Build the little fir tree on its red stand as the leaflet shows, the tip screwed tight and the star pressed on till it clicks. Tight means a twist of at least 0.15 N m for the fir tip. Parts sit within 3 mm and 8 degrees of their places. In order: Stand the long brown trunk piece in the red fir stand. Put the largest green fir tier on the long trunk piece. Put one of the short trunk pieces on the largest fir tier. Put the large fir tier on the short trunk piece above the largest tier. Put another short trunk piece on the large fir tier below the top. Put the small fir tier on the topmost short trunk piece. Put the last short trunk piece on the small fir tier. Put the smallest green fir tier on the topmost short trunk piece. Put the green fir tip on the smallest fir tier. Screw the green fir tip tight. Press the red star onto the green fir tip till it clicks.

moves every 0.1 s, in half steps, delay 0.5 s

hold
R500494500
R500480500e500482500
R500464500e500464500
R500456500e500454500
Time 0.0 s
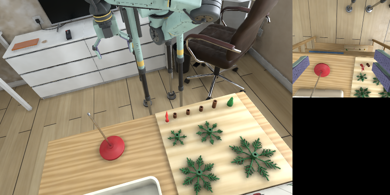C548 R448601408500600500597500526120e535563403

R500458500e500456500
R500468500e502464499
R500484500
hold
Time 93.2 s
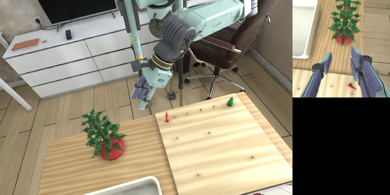C548 R480612351449584481465500594040e575574428

R605542539511478485500
R605542539511478485500
R605542539513478484500
R604544537513478484500
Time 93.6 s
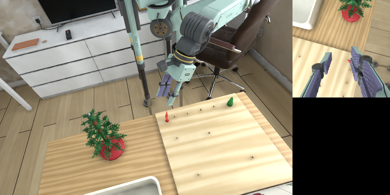C548 R502620359464591479451500587040e582574444

R602546538513478484500
R603550540514478486500
R603550540514478486500
R599552535515478488500
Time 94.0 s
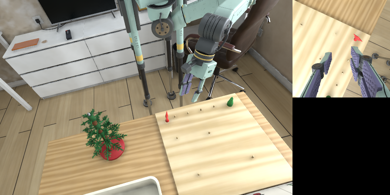C548 R527630368478596482436500577040e585577458

R594554535515478488500
R590554534513478489500
R573546530511482489500
R555536522510488492500
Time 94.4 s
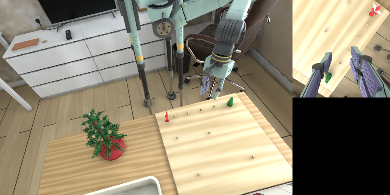C548 R546639375488599488426499567040e586577468

R532522511507492495500
R515512505
hold
hold
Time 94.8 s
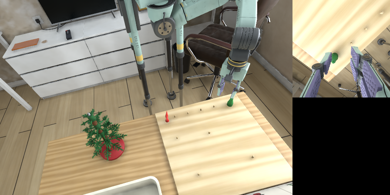C548 R565650382497600496416500555040e586578473

hold
R500514500500500500496
R500532500
R498552501
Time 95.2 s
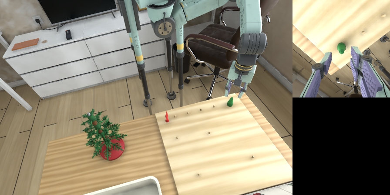C548 R571654385500600500414500550040e586578473

R498562501
R500556500
R500544500
R500530500
R500522500
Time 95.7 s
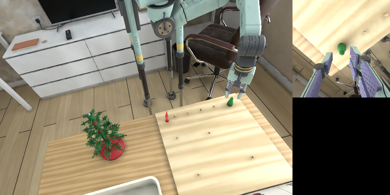C548 R571660385500600500414500550036e587581472

R500512500
hold
hold
R500500500500500500464
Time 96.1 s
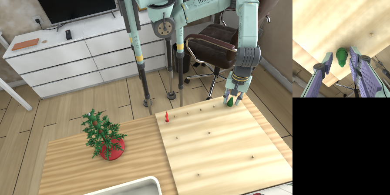C548 R571669385500600500414500550036e588586471

hold
hold
hold
hold
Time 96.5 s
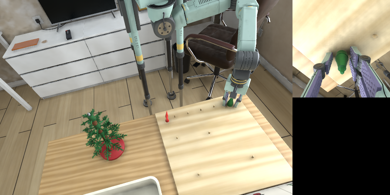C548 R571671385500600500414500550036e589587470

hold
hold
hold
hold
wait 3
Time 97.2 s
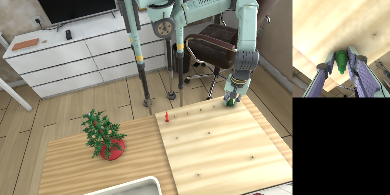C548 R571671385500600500414500550024e589587470

R500486500
R500468500
R500444500
R500430500
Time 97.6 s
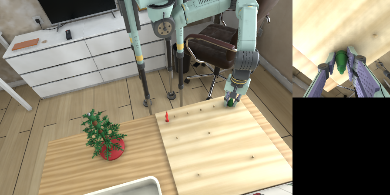C548 R571671385500600500414500550024e589587470

R500436500
R500454500
R500476500
hold
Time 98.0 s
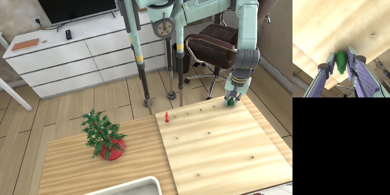C548 R571665385500600500414500550024e588584471

hold
hold
R492494497500496500500
R483486494500492500500
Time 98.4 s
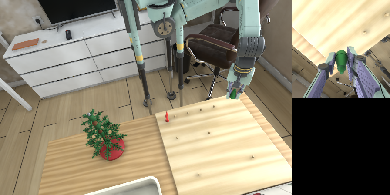C548 R571655385500600500414500550024e586579473

R465474488500484500500e497488486
R449464485500476500500e500502478
R432454479500468500500e498494467
R422450474500464500500e498494456
R417448472500462500500e496492446
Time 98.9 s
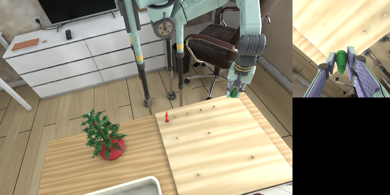C548 R570654384500600500413500549024e586578472

R412450471501462502500e496500439
R412452471501460502500e492498434
R410454470501460502500e486488430
R410454470500460500500e484494425
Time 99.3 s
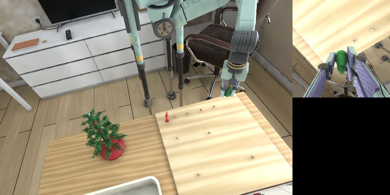C548 R559646381500600500405500531024e586576465

R412456471500462500500e477486428
R410458470501460502500e473490423
R410458470501460502500e468488422
R407460469500460500500e462484422
